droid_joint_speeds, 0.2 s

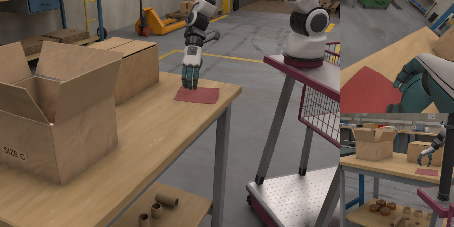R joints 0 34 -2 118 -103 -34 50, 797 -8 851, 0 0 -100, 49 87 0, 34, tips 15 22 125, 21 71 125, 4 71 125, -12 72 122. Camera 1215 1148 1299, -24 -87 -42, -96 27 -1

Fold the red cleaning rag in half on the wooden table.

[-0.07, 0.06, 0.06, -0.02, 0.12, 0.09, -0.03, 0.65, 0.000, 0.000, 0.000, 0.000, 0.000, 0.000, 0.000, 0.000, 0.000, 0.000, 0.000, 0.000]
